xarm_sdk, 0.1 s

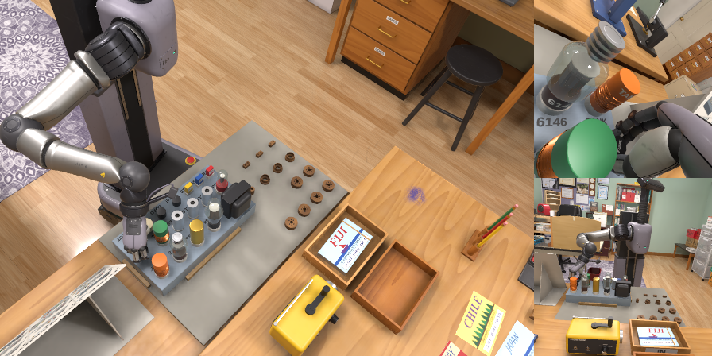R 351 -480 93, 0 1 -100, 44 -90 -1, 15, tips 12 25 104, 20 52 105, 5 53 106, -8 34 50. Base. Camera 723 -790 1089, -17 54 -82, 89 44 11
arm.set_servo_cartesian([350.7, -480.0, 93.4, -179.5, -0.4, 26.4])
arm.set_gripper_position(158)
arm.move_thumb(11.7, 24.9, 104.5)
arm.move_index(20.4, 52.4, 105.3)
arm.move_middle(4.9, 52.6, 105.5)
arm.move_ring(-8.1, 34.0, 49.7)
base.move(0.0, 0.0, 0.0)

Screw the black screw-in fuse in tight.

arm.set_servo_cartesian([351.3, -480.6, 93.9, -179.9, 0.1, 13.4])
arm.set_gripper_position(0)
arm.move_thumb(14.7, 37.9, 100.5)
arm.move_index(19.0, 46.2, 103.4)
arm.move_middle(4.9, 44.6, 102.5)
arm.move_ring(-8.1, 34.0, 48.3)
base.move(0.1, 0.0, 0.0)
